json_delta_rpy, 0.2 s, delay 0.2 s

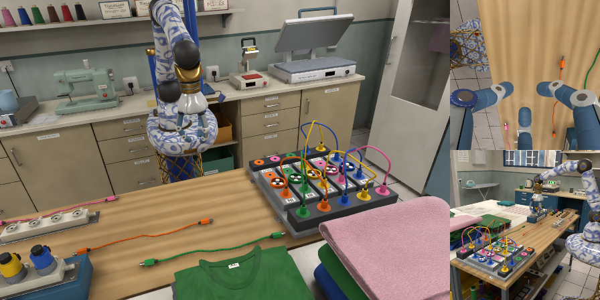R 496 39 244, 0 0 -100, 85 -53 0, 35, tips 0 -26 146, 22 13 146, -22 13 147. Base. Camera 1262 -59 612, -85 21 -48, 27 96 -7

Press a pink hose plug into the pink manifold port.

{"base": {"forward": -3.6, "left": -12.8, "turn_left": 0.0}}
